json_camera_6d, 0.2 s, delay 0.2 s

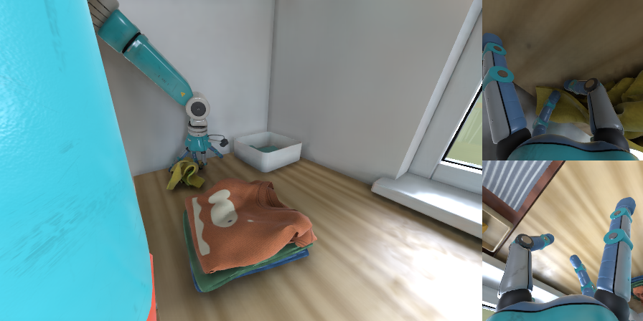R 380 187 -67, -1 90 43, -55 -36 75, 39, tips 0 -26 123, 90 0 114, 0 26 123, -96 0 108. L -153 17 620, -11 84 54, 61 49 -63, 13, tips 0 12 121, 95 0 110, 0 -14 122, -97 0 108. Base. Head 55 25. Camera 289, 0 -91 -42
{"right": {"position": [0.380, 0.187, -0.067], "rotation": [-0.834, 0.230, -0.501, -0.551, -0.359, 0.753], "gripper": 0.039, "thumb": [0.000, -0.026, 0.123], "index": [0.090, 0.000, 0.114], "middle": [0.000, 0.026, 0.123], "ring": [-0.096, 0.000, 0.108]}, "left": {"position": [-0.153, 0.017, 0.620], "rotation": [0.786, -0.255, 0.564, 0.608, 0.486, -0.628], "gripper": 0.013, "thumb": [0.000, 0.012, 0.121], "index": [0.095, 0.000, 0.110], "middle": [0.000, -0.014, 0.122], "ring": [-0.097, 0.000, 0.108]}, "base": [0.000, 0.000, 0.000], "head": [0.958, 0.435]}

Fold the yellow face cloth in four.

{"right": {"position": [0.380, 0.186, -0.066], "rotation": [-0.834, 0.229, -0.502, -0.552, -0.358, 0.753], "gripper": 0.039, "thumb": [0.000, -0.026, 0.123], "index": [0.095, 0.000, 0.110], "middle": [0.000, 0.026, 0.123], "ring": [-0.097, 0.000, 0.108]}, "left": {"position": [-0.155, 0.019, 0.625], "rotation": [0.783, -0.257, 0.566, 0.607, 0.512, -0.608], "gripper": 0.000, "thumb": [0.000, -0.002, 0.113], "index": [0.090, 0.000, 0.113], "middle": [0.000, 0.010, 0.107], "ring": [-0.092, 0.000, 0.112]}, "base": [0.000, 0.000, 0.000], "head": [0.958, 0.435]}
